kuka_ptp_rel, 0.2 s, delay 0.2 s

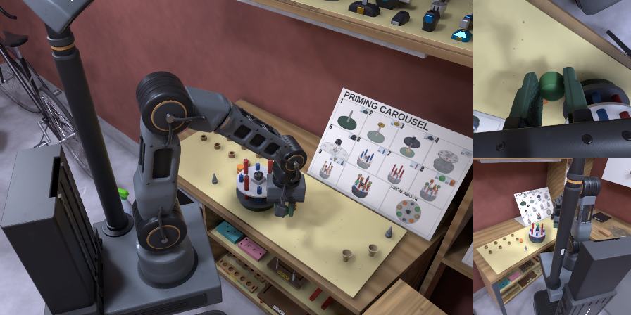R joints -4 3 130 0 47 -69, 384 22 116, 0 0 -100, -96 29 0, 26. Torso joints 531. Base. Camera 79 -675 922, 19 74 -64, 97 -26 -2

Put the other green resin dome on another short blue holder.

PTP_REL {A1 -6.82, A2 -2.82, A3 -0.58, A4 0.04, A5 3.37, A6 6.81}
GRIP(13.1)
